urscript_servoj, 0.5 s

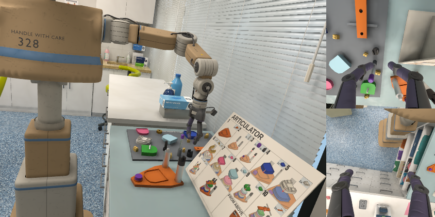R joints 142 28 -98 117 -84 49 89, 285 -196 424, 0 0 -100, 0 100 0, 126, tips 0 -74 146, 0 74 147. L joints 94 76 -115 81 -68 4 -85, 306 580 105, 0 0 -100, 100 0 0, 33, tips 0 25 145, 0 -25 147. Torso joints 675. Base. Camera 1106 102 509, -88 36 -30, 33 93 15
servoj([2.4870, 0.4926, -1.7178, 2.0488, -1.4604, 0.8472, 1.5450]) # right
rq_move(0) # right
set_thumb([0.000, -0.074, 0.146]) # right
set_index([0.000, 0.074, 0.147]) # right
servoj([1.6322, 1.3317, -2.0074, 1.4109, -1.1936, 0.0736, -1.4827]) # left
rq_move(188) # left
set_thumb([0.000, 0.025, 0.145]) # left
set_index([0.000, -0.025, 0.147]) # left
set_torso([0.675])
set_base([0.000, 0.000, 0.0000])

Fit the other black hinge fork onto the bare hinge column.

servoj([1.4854, 1.3336, -2.0267, 1.3535, -1.0338, 0.0910, -1.3601]) # left
set_thumb([0.000, 0.025, 0.146]) # left
